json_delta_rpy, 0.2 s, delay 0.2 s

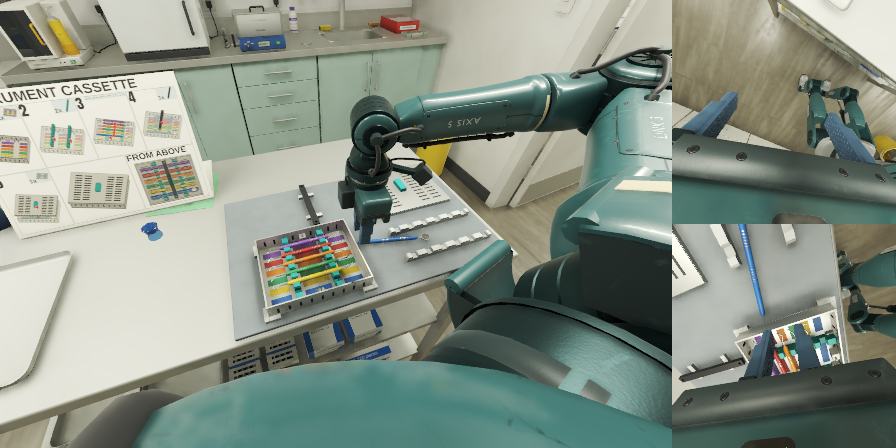R 346 -286 90, 0 1 -100, -92 39 0, 26. L 288 404 329, 0 0 -100, 0 -100 0, 110. Base. Head -35 46. Camera 95 -47 463, 57 -40 -72, -58 -81 0

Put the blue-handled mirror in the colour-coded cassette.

{"right": {"position": {"x": 1.0, "y": -23.5, "z": -3.9}, "rotation": {"roll": 0.4, "pitch": -0.1, "yaw": -1.8}}}
